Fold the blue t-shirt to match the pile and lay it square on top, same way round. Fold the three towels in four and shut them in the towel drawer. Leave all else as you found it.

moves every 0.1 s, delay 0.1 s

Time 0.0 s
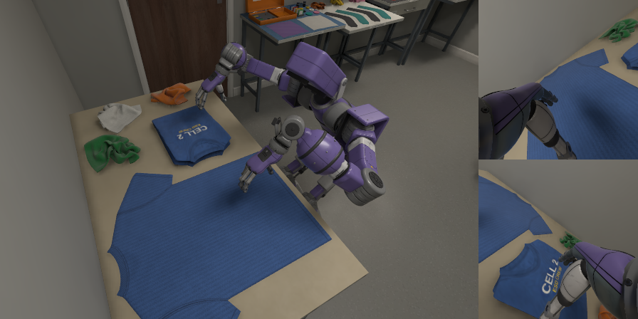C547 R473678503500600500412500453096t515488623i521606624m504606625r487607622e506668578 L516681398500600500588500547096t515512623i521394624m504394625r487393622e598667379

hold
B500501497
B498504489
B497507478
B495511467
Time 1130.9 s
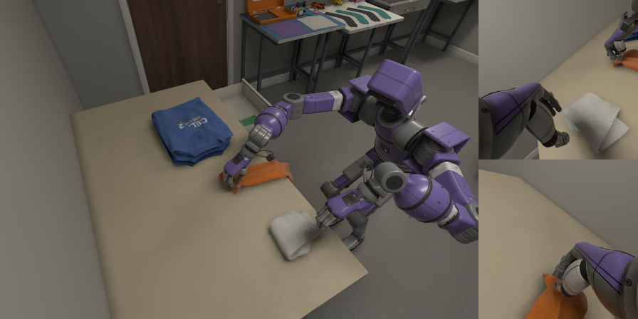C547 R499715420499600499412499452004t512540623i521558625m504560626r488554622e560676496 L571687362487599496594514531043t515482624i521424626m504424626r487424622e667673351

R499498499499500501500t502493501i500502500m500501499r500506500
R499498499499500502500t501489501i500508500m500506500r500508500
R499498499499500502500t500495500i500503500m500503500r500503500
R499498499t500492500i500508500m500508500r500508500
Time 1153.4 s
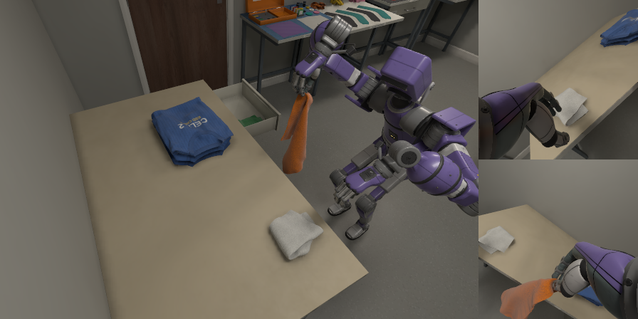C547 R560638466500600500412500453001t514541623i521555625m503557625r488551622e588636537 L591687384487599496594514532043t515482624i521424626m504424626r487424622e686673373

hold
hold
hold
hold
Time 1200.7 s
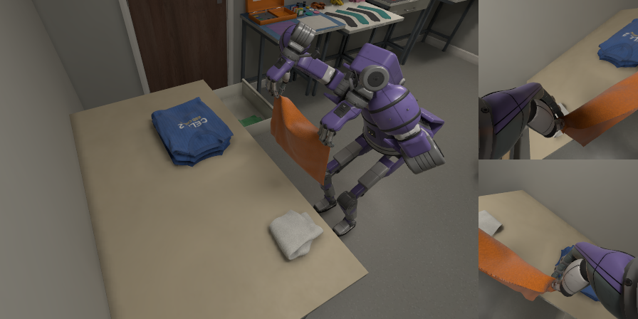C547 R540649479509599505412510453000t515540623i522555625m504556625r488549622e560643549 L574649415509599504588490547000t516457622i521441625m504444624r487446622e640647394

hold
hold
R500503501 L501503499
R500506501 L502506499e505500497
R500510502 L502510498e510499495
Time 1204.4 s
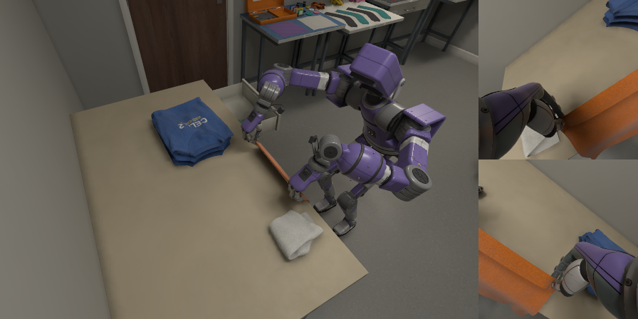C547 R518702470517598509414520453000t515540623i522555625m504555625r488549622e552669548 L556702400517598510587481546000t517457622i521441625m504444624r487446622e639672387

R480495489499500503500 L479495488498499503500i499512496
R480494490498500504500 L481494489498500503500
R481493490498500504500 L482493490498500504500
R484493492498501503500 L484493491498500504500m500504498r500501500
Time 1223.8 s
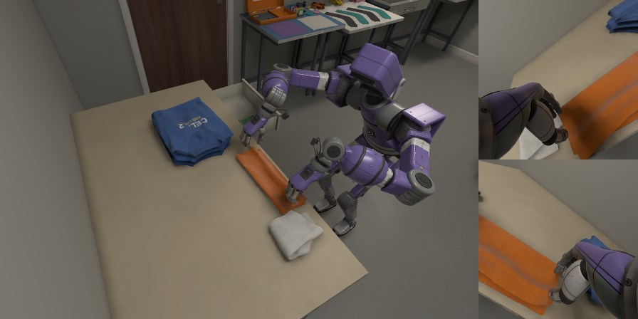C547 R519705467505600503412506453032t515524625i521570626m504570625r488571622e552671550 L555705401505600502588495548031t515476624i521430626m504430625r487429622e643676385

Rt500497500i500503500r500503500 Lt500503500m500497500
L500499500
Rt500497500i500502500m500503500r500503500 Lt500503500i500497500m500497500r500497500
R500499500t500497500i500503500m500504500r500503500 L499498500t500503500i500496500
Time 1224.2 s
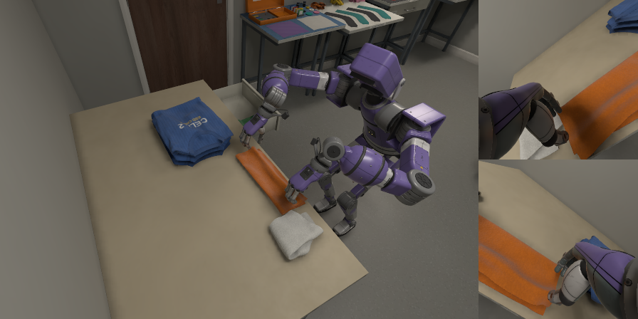C547 R519705467505600503412506453038t515520624i521573626m504573625r488574622e552670550 L555705401505600502588495548038t515480624i521427626m504426625r487426622e643676385

R500497500m500503500 L499497500t500503500r500497500
R499492500t501495500i500505500m500504500r500504500 L499493499t500505500i500496500m500496500r500495500
R498489499t501497500i500503500m500502500r500503500 L498489499t500503500m500497500r500497500
R498488498t500495500i500505500m500505500r500505500 L498487499t501505500i500496500m500495500r500495500
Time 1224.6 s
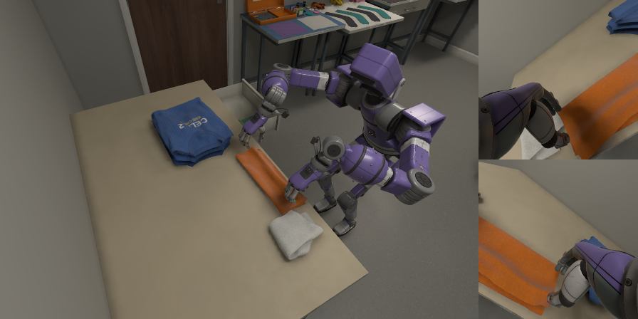C547 R518703467505600503412506453047t515516625i521578626m504578625r487578622e553670550 L555703400505600502588495548047t514484624i521422626m504422625r487421622e643675385

R498489498t500497500i500502500m500502500r500503500 L498489499t501503500m500497500r500498500
R498491499t500496500i500503500m500503500r500503500 L498492499t500504500i500497500m500497500r500497500
R498494500m500502500 L498495499t500502500
L499497499
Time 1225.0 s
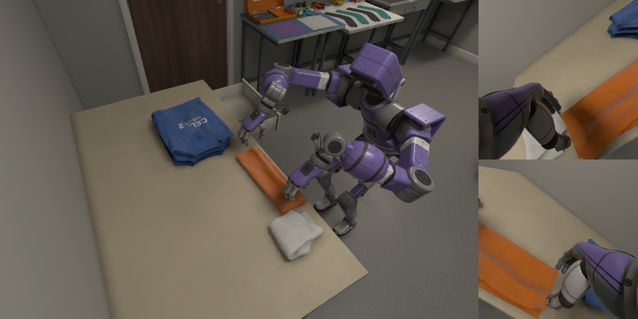C547 R517699466505600503412506453055t515512625i521582626m504582625r487582622e553668548 L554699400505600502588495548055t515489624i522418626m504418625r487418622e641673386

hold
hold
hold
B501503500
B503509500
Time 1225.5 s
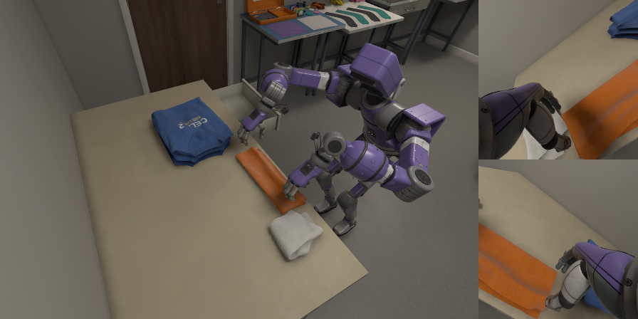C547 R517698466505600503412506453057t515511625i521582626m504583625r487583622e553668548 L554698400505600502588495548056t515489624i522418626m504417625r487417622e641673386

B506516500
B508523500
B510529499
L500500500 B512533499
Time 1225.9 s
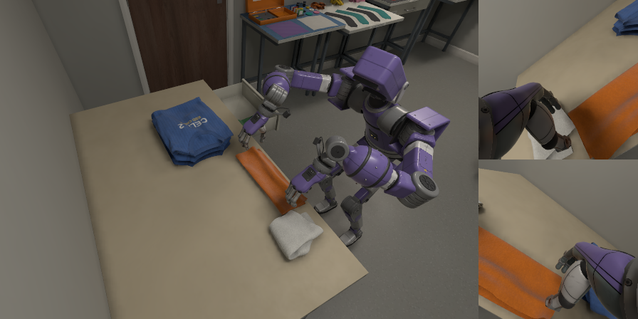C547 R518698459505600503412505453057t515511625i521582626m504583625r487583622e553668542 L555698393505600502588495548056t515489624i522418626m504417625r487417622e642673380

B513535499
R500500499 B513535500
B512533499
B510528499
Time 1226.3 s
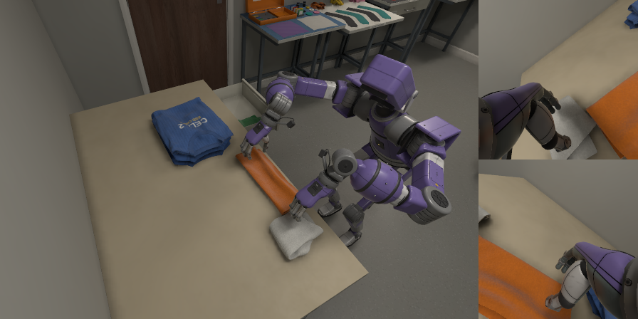C547 R520698446505600503412506453057t515511625i521582626m504583625r487583622e556668528 L557698380505600502588495547056t515489624i522418626m504417625r487417622e644673366

B507521500
B505515500
hold
hold
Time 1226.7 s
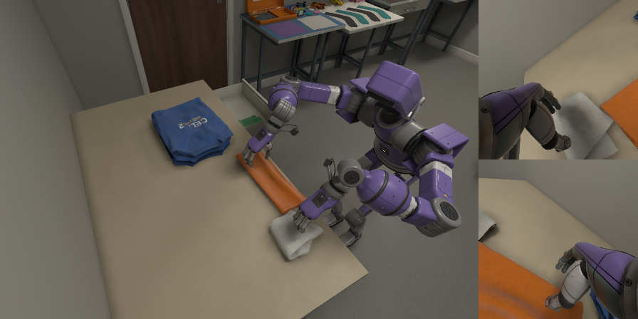C547 R522698436505600503412506453057t515511625i521582626m504583625r487583622e557668518 L558698369505600502588495547056t515489624i522418626m504417625r487417622e645673356

hold
hold
hold
hold
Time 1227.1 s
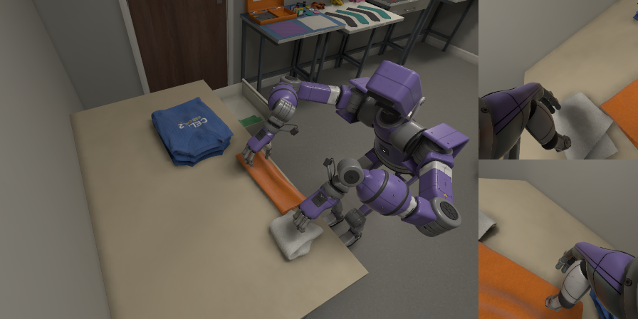C547 R522698436505600503412505453057t515511625i521582626m504583625r487583622e557668518 L558698370505600502588495547056t515489624i522418626m504417625r487417622e645673356

hold
R500501501500498500500 L501500499
R500501502500495500500 L502499498
R500502505500492500500 L504499497
R499503506500490500500 L505498496t500499500i499501500m500501500r500501500
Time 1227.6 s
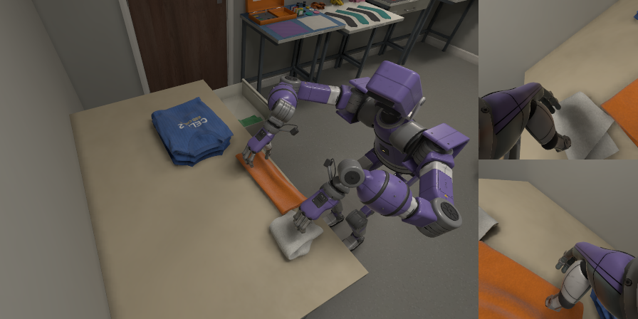C547 R522699436504600503413505450057t515511625i521582626m504583625r487583622e557668518 L558698369505600502588495547056t515489624i522418626m504417625r487417622e645673355

R499504507500487500500 L506498494
R499504509500484500500 L507497493500500501500i499500500
R500504510500483500500 L508497493t500499500i500501500
R500505509499483500500 L508497493i501500500r500501500
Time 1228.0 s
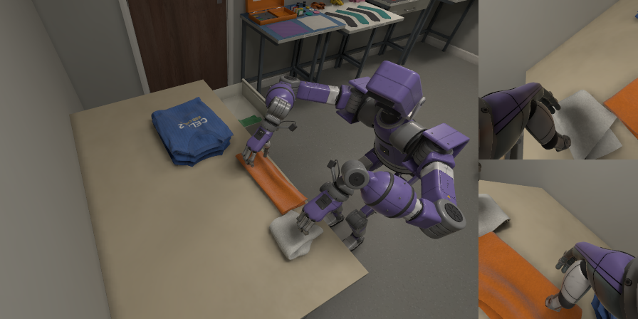C547 R521700439504600504423505436057t515511625i521582626m504583625r487583622e558670523 L561697367504600502588495547055t515488624i521418626m504418625r487418622e648673354

R500505508500483499500 L508497493t500495500i500503500m500502500
R499505510500483499500t500501500 L508498493499500500500t500498500i500502500r500502500
R499504509500483500500 L508497493t500496500i500503500
R499505510500483500500 L508497493500500501500t500499500i500501500
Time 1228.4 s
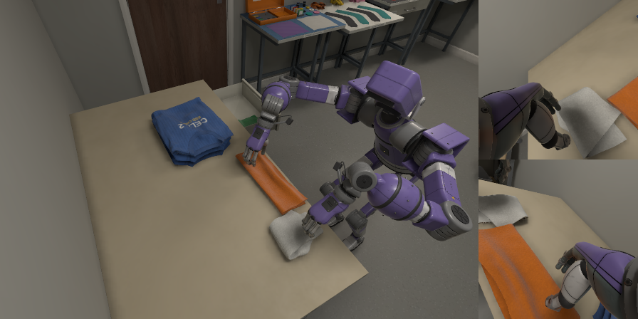C547 R521702443503600505442506419057t515511625i521582626m504583625r487583622e559673528 L564696364504600502588496547050t515485624i521420626m504420625r487419622e652673353

R499505509500483500500e502502508 L508497493t500501500
R499505509500483499500 L508498493t500501500m500501500r500501500
R499504510500483500500 L508497493499500500500
R500505509500483500500 L507497493r500501500
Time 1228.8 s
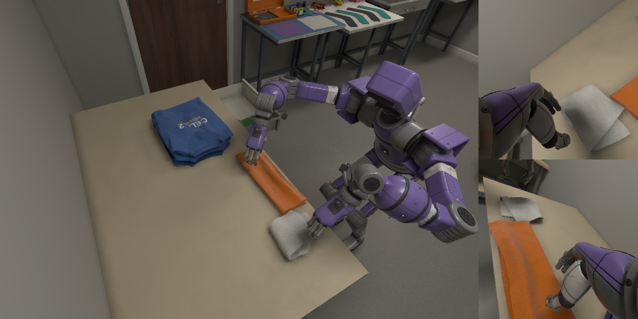C547 R521704447502600505463505407056t515511625i521582626m504583625r487583622e559675531 L567695361503600502588497547049t515485624i521421626m504420625r487420622e655673351

R499504509500483500500i500499500m500499500 L507497493t500499500i500501500m500501500
R499505509500483499500 L508497492500500501500t500499500r500501500
R500505509500483499500 L508497493t500495500i500503500m500502500
R500504509500483500500t500501500r500499500 L508498493t500499500i500501500r500502500
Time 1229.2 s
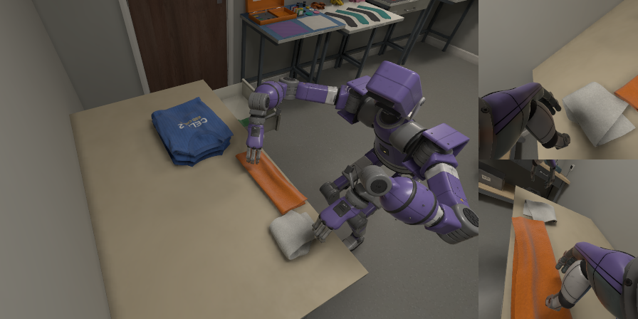C547 R521706451501600505486505401055t515511625i521582626m504582625r487583622e559677531 L570694358502600501588498547048t515485624i521422626m504421625r487421622e659673350

R499505509500484500500 L508498493
R499505509500483500500 L508497493t500501500i500501500m500501500
R499505509500483500500 L508497493i500501500
R499504510500483500500 L508497493499500501500r500501500
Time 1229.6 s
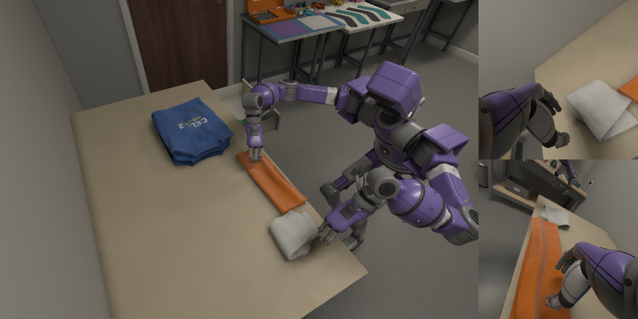C547 R520708454499600505510505401055t515512625i521582626m504582625r487582622e559679530 L574693355501600501588498547045t515483624i521423626m504423625r487423622e662673349

R500505510500484500500 L508498493t500499500m500501500
R500505509500484500500 L507497493t500499500i500501500r500501500e511498498
R500504507501485500500e498497493 L506498493t500495500i500503500m500502500e508496500
R499503506501488500500 L505498495t500499500i500501500m500501500
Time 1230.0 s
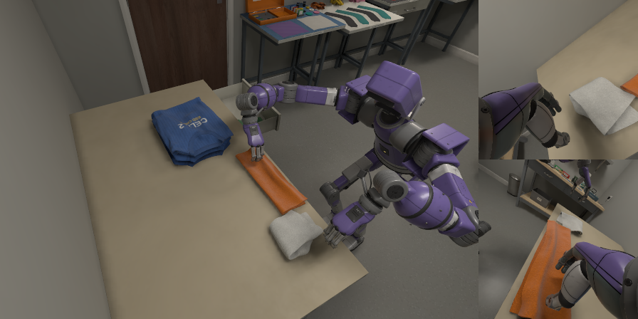C547 R520709458498600504531505405055t515512625i521582626m504582625r487582622e558680528 L577692353500600500588500547044t515483624i521424626m504424625r487423622e666673348

R499502505500491500500 L505498496
R499502504500494499500 L503498497i500499500m500499500
R500501502500496499500
L500500500
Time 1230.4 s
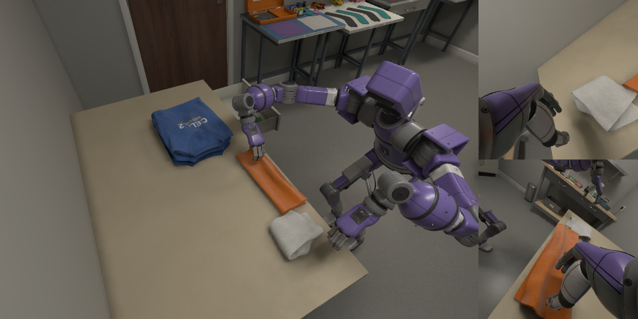C547 R520711460498600504546505412055t515512625i521582626m504582625r487582622e558679526 L579691350501600500588500547041t515481624i521425626m504425625r487424622e668672348

hold
hold
R500502500
R500505500
R499509500500501501500
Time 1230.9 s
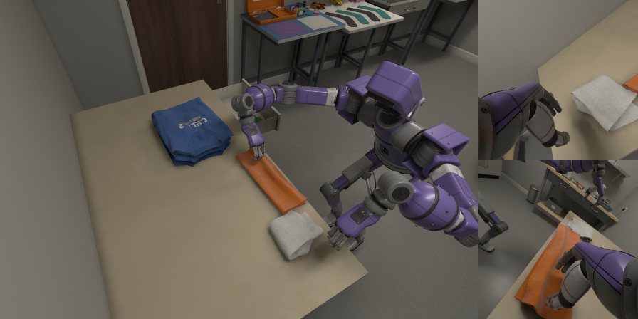C547 R520711460498600504548505412055t515512625i521582626m504582625r487582622e558679525 L579691350501600500588500547042t515482624i521425626m504424625r487424622e668672348

R499510500
R499511500
R499511500
R499510500501500500500
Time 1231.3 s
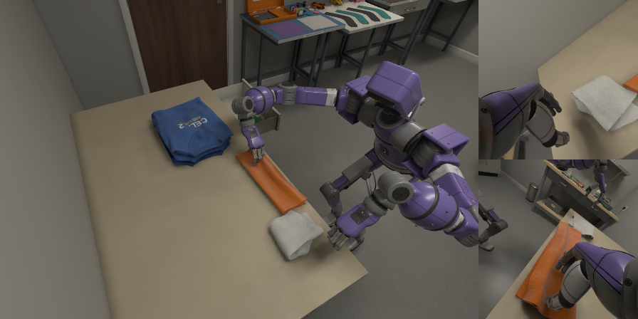C547 R520714460497600504547505412055t515512625i521582626m504582625r487582622e558681526 L579691350501600500588500547042t515482624i521425626m504424625r487424622e668672348

R499507500
R500503499
hold
hold
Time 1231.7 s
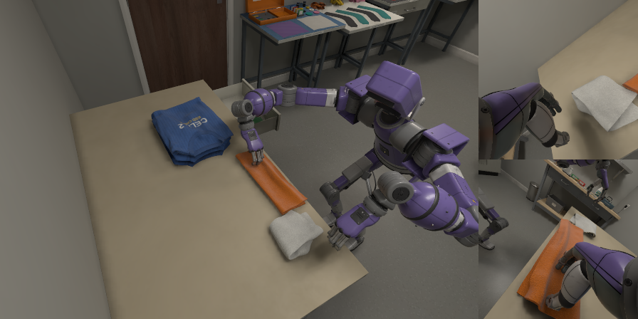C547 R519718460497600505547506412055t515512625i521582626m504582625r487582622e558683526 L579691350501600500588500547042t515482624i521425626m504424625r487424622e668672348

hold
R500501500
R500502500
R500503500i500500499
R500503500
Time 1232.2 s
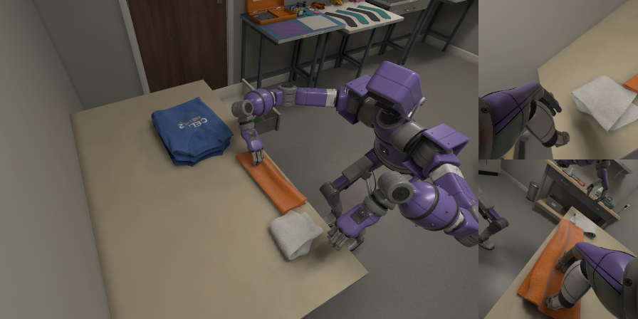C547 R519718460497600505547506412054t515512625i521581626m504582625r487582622e558683526 L579691350501600500588500547042t515482624i521425626m504424625r487424622e668672348

hold
R500502500
R500503500
Ri499500501
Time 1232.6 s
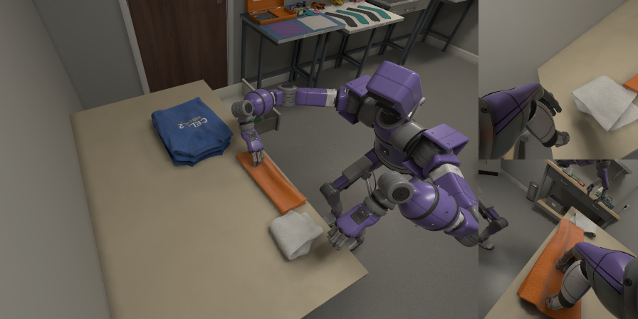C547 R519718460497600505547506412054t515512625i521581625m504581625r487582622e558683526 L579691350501600500588500547042t515482624i521425626m504424625r487424622e668672348

R499503501t500504500i500498501m500499501r500495500
Rt500512499i500493500m500497500r500494500
R499503502t501520497i500488499m500494499
R498503503t501521496i499486498m500492499r500495500
R498503503t501515496i499488498m500492499r500494500
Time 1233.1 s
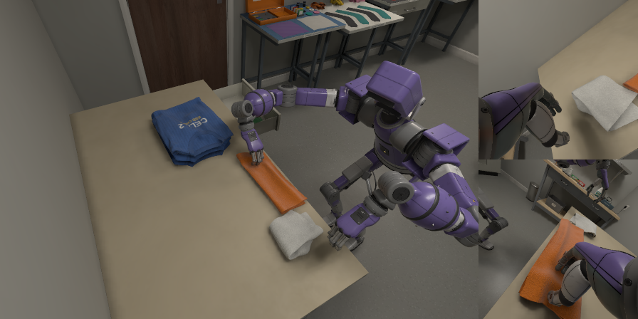C547 R519719460497600505547505412039t515523624i521576625m504578625r487577622e558683526 L579691350500600500588500547042t515482624i521425626m504424625r487424622e668672348

R498503503t500504499i500493499r500493500
Rt500498501i500497500m500498500
R499503503t499492503i500502501m500501502r500501500
R499503503t499488503i500505501m500502502r500503500
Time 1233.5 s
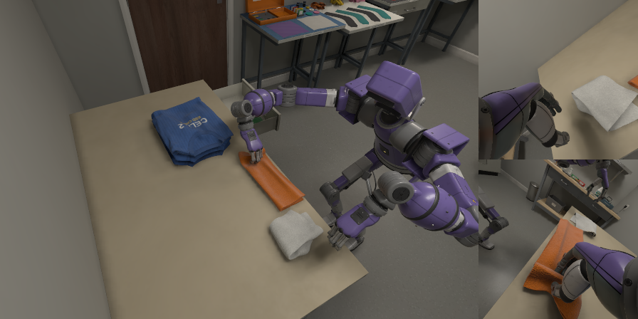C547 R519719461497600505547505412019t516535621i521567624m504570623r488569622e558683526 L579691350501600500588500547042t515482624i521425626m504424625r487424622e668672348

R498503503t499488502i500505501m500502501r500504500
R498504503i501503501m500500501r500501500
Rt500495501
R499504503t500501500m501500500r500495500
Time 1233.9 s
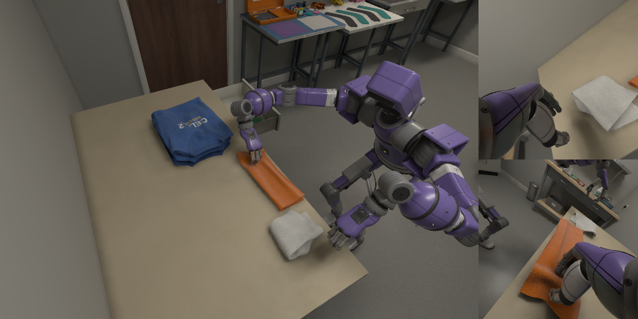C547 R518719462497600504547505412034t515522624i521570625m504573625r488573622e558683527 L579691350500600500588500547042t515482624i521425626m504424625r487424622e668672348

R499504503t501510498i500496499m500498499r500495500
R498504503t501518496i500492498m500496499
R498503503t502521495i499489498m500495499
R499503503m500496499r500498499
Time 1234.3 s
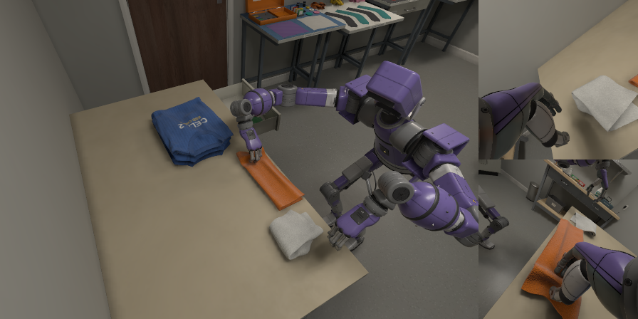C547 R518719463497600504547505412024t515530622i521568624m504570624r488569622e558683527 L579691350500600500588500547042t515482624i521425626m504424625r487424622e668672348

R499503503t501510497i500492498m500496499r500496500
R499503503t501509498i500491498m500495500r500496500
R498503503
R498504503t501509497i500490498m500495500r500497500
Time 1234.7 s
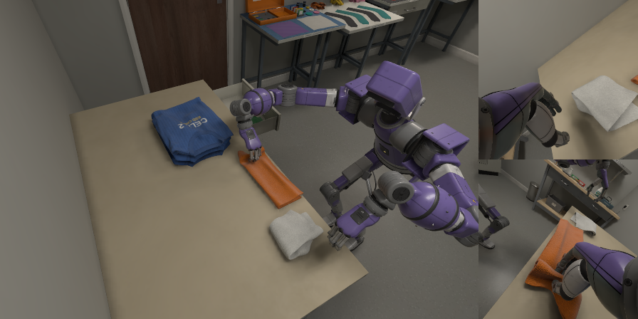C547 R518719463497600504547505412011t516540621i521565624m504566624r488565622e558683527 L579691350500600500588500547042t515482624i521425626m504424625r487424622e668672348

R498504503t501510496i500489497m500495499r500497500
R499504504i499489497m500495499r500497500
R498504504t501511496i499489497m500495499r500497500
R498504504
